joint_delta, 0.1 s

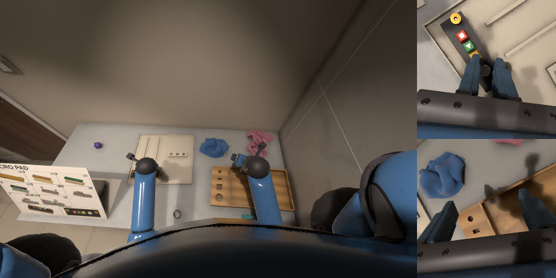R joints -6 -23 140 -8 -88 -145, 384 -214 162, 49 -9 -87, -47 -86 -18, 94. L joints -4 -11 114 -18 -85 -138, 442 261 69, 34 29 -90, 64 -77 -1, 23. Torso joints 708. Base. Camera 99 -10 840, 53 -7 -84, -14 -99 0

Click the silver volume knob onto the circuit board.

L500504550502451465540 B500500500
